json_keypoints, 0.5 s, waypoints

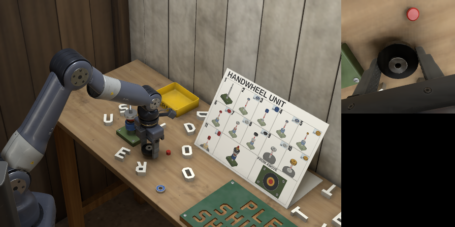R 335 -423 844, 0 0 -100, -84 -55 0, 57. Base. Camera -1140 -375 2153, 79 -6 -61, -8 -100 0
{"arm": {"points": [335.3, -423.2, 964.3, 367.5, -401.9, 844.3, 302.9, -444.1, 844.3]}, "base": [0.0, 0.0, 0.000]}

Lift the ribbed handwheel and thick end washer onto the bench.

{"arm": {"points": [335.2, -422.1, 955.3, 363.5, -403.5, 835.4, 307.0, -440.5, 835.3]}, "base": [0.1, 0.1, 0.000]}
